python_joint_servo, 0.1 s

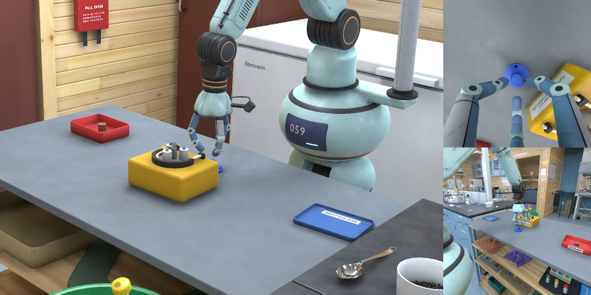R joints 1 35 104 0 35 -4, 495 -6 61, 1 0 -100, 100 6 1, 35, tips 0 -26 146, 22 13 147, -22 12 146. Torso joints 312. Base. Camera 1761 1098 680, -72 -61 -35, -66 75 5
arm.servo_j([0.014, 0.618, 1.814, 0.006, 0.615, -0.077])
arm.gripper.move(0.035)
arm.move_thumb(0.000, -0.026, 0.146)
arm.move_index(0.022, 0.013, 0.147)
arm.move_middle(-0.022, 0.012, 0.146)
torso.move(0.312)
base.move(0.000, 0.000, 0.000)

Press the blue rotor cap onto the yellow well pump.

arm.servo_j([0.015, 0.621, 1.814, 0.007, 0.610, -0.082])
arm.move_middle(-0.023, 0.012, 0.146)
